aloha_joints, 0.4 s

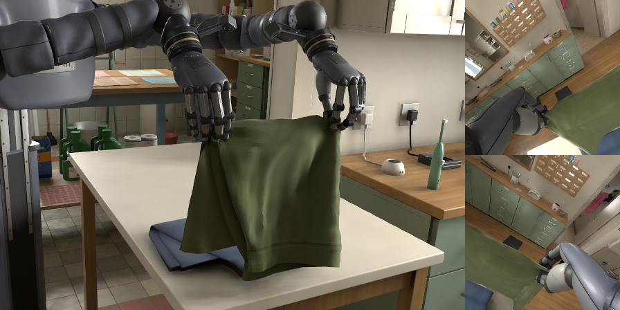R joints 84 18 -74 88 41 -96 89, 645 -47 302, 14 9 -99, 90 -43 8, 2, tips 15 41 123, 21 58 126, 4 57 125, -13 51 122, -27 54 109. L joints 89 30 -78 62 77 -57 11, 747 171 303, 9 -6 -99, -93 36 -10, 0, tips 15 -43 124, 23 -56 127, 4 -59 124, -13 -51 122, -27 -52 110. Torso joints 741. Base. Camera 1148 -693 502, -57 78 -28, 80 60 5
[1.545, 0.526, -1.360, 1.075, 1.345, -0.992, 0.199, 0.00, 0.015, -0.043, 0.124, 0.023, -0.056, 0.127, 0.004, -0.059, 0.124, -0.013, -0.051, 0.122, -0.027, -0.052, 0.110, 1.464, 0.310, -1.294, 1.534, 0.714, -1.682, 1.551, 0.02, 0.015, 0.041, 0.123, 0.021, 0.058, 0.126, 0.004, 0.057, 0.125, -0.013, 0.051, 0.122, -0.027, 0.054, 0.109, 0.741, 0.000, 0.000, 0.000]

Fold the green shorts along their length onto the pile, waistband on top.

[1.533, 0.510, -1.361, 1.051, 1.337, -0.976, 0.191, 0.00, 0.017, -0.059, 0.117, 0.020, -0.041, 0.122, 0.004, -0.059, 0.124, -0.013, -0.051, 0.122, -0.027, -0.052, 0.110, 1.450, 0.321, -1.303, 1.535, 0.693, -1.661, 1.551, 0.00, 0.017, 0.054, 0.118, 0.021, 0.048, 0.122, 0.004, 0.053, 0.123, -0.013, 0.051, 0.122, -0.027, 0.054, 0.109, 0.741, 0.000, 0.000, 0.000]
